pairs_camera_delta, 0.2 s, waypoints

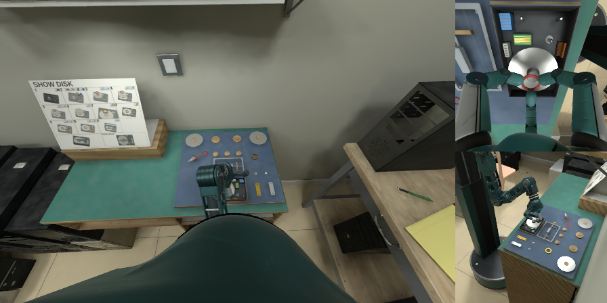R -22 157 710, 0 58 81, -45 72 -52, 28, tips 0 -23 136, 19 11 136, -19 11 136. Base. Head 7 54. Camera 1576, 0 -59 -81

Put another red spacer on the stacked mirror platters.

position x=+6 y=+4 z=-2 rotation rx=-0.5 ry=+0.3 rz=+0.4 grip=-4 thumb thumb_x=+0 thumb_y=+1 thumb_z=+0 index index_x=-3 index_y=-2 index_z=-1 middle middle_x=+3 middle_y=-2 middle_z=-1 | base forward=+0 left=+0 turn_left=+0.0
